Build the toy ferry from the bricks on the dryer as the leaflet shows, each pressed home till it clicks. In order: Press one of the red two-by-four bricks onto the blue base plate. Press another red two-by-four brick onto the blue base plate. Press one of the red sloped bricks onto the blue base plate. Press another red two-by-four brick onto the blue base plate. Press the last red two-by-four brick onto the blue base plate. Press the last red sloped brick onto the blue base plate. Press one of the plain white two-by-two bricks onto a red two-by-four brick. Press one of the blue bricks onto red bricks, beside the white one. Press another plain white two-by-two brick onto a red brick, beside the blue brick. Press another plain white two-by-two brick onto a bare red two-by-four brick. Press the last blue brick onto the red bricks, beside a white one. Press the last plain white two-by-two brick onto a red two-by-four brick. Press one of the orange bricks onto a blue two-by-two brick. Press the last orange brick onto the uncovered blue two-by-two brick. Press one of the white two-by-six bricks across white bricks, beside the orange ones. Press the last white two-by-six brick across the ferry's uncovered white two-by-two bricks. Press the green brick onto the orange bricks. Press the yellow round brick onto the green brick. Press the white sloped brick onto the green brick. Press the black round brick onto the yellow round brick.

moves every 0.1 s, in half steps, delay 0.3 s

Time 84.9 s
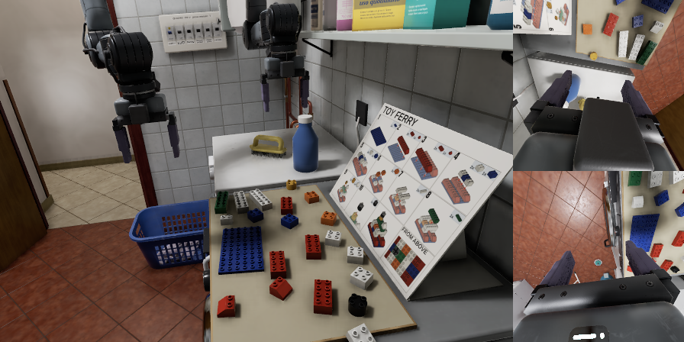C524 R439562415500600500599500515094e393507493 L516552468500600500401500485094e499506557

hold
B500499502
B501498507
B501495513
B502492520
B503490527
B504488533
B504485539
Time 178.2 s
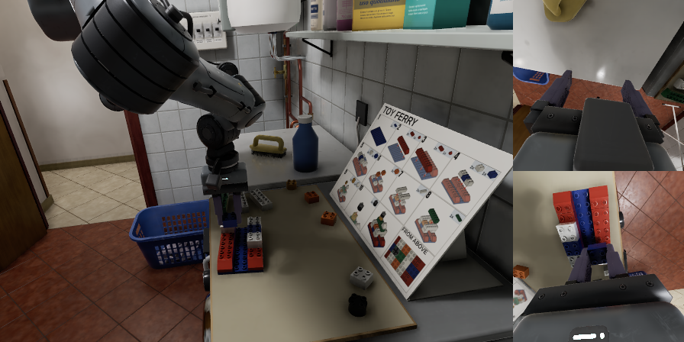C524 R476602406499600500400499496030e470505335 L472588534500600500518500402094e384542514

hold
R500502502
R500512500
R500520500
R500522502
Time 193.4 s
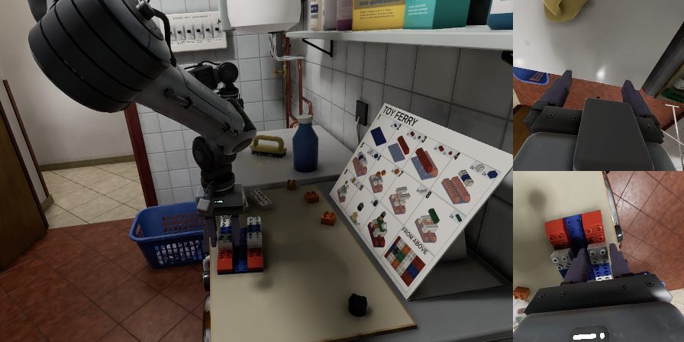C524 R476609398500600500400500498039e465503331 L472588534500600500518500402094e384542514

R502474500
R505450503500500500506
R522454523500498500500
R542470545500494500500
R560484565500490500500
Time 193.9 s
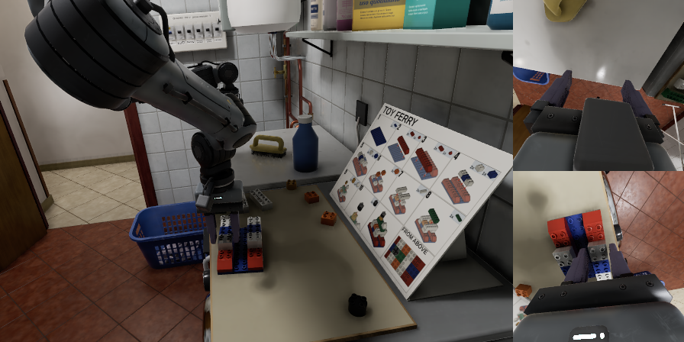C524 R476605398500600500400500498039e465502331 L472588534500600500518500402094e384542514

R570494573500490500500e561538569
R574500578500490500500e563534577
R572502579500490500500e564522581
R571506577500490500500e566506582
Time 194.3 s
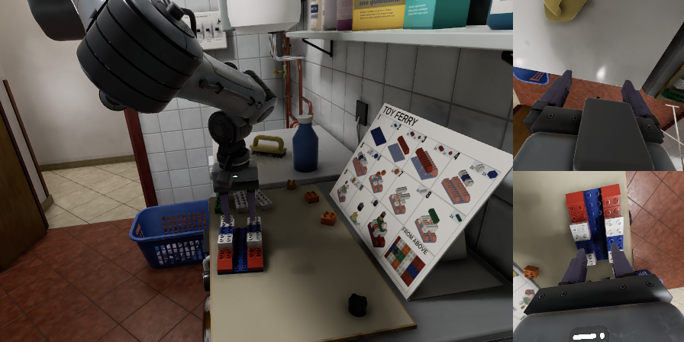C524 R488599411500600501400500492045e476507341 L472588534500600500518500402094e384542514

R573508574500490500500e569494584
R573510574500490500500e559496584
R573514576500490500500e545502588
R571516577500490500500
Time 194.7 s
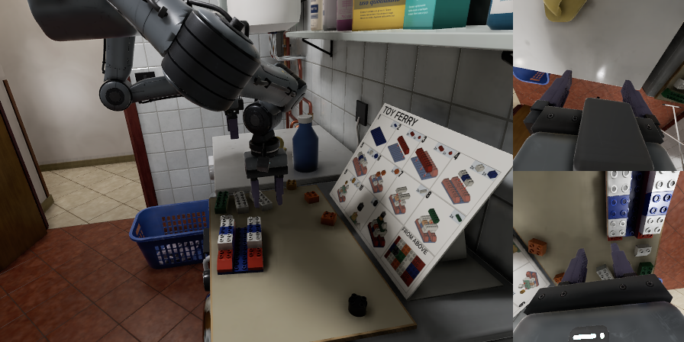C524 R502600425500600500401500486045e486510354 L472588534500600500518500402094e384542514

R569518575500490498500
R565522568500490498500
R559524559500490500500
R545524546502492500500
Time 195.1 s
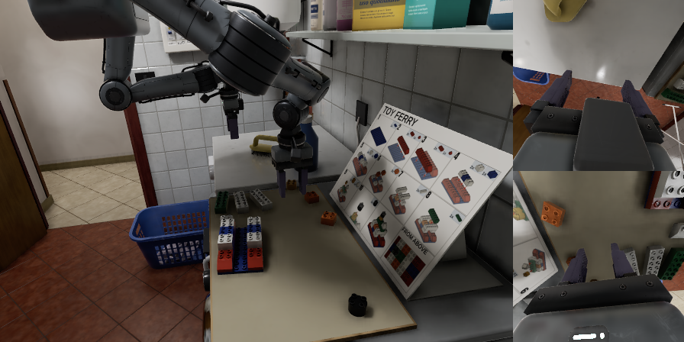C524 R519603442499600500402499478045e498510373 L472588534500600500518500402094e384542514

R531522533501494498500
R517512516
hold
hold
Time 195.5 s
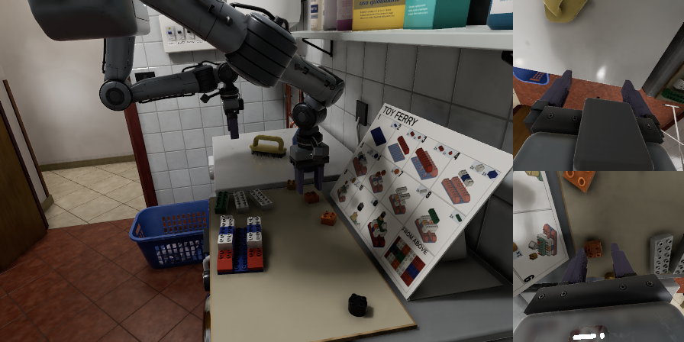C524 R530608454499600500404499471045e502510391 L472588534500600500518500402094e384542514

hold
R500518500
R500532500
R498530500
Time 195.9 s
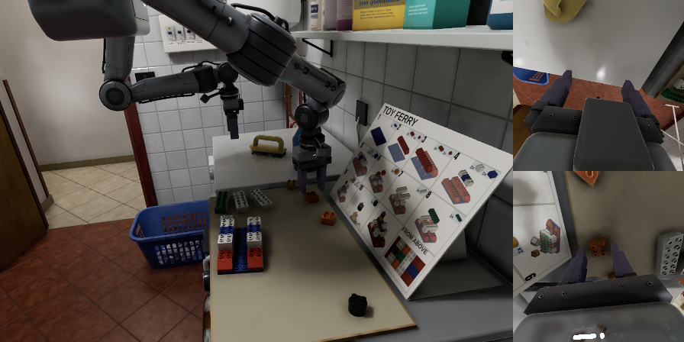C524 R532609455500600501404500471045e502510394 L472588534500600500518500402094e384542514

R500522500
R500512500
hold
R500500500
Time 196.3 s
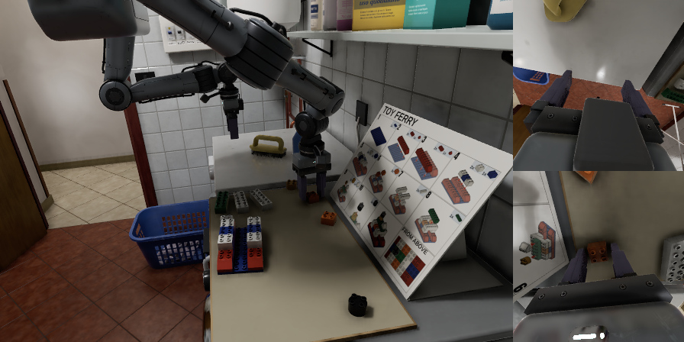C524 R532615455500600500404500471045e501512396 L472588534500600500518500402094e384542514

R502500500500500500460
R500500500500500500460
R500500500500500500460
hold
R500500500500500500463
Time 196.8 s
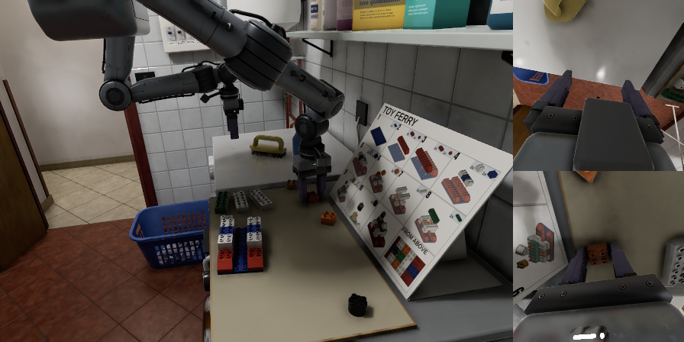C524 R532616455500600501404500471045e500512397 L472588534500600500518500402094e384542514

hold
hold
hold
hold
hold
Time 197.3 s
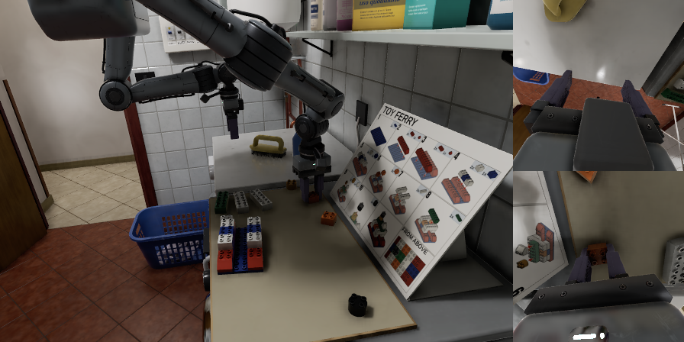C524 R532616455500600501404500471030e500512397 L472588534500600500518500402094e384542514

R497480497
R494462491
R483454473500504500500
R466456455499506502500
R449464439499508502500
R443472432500510500500
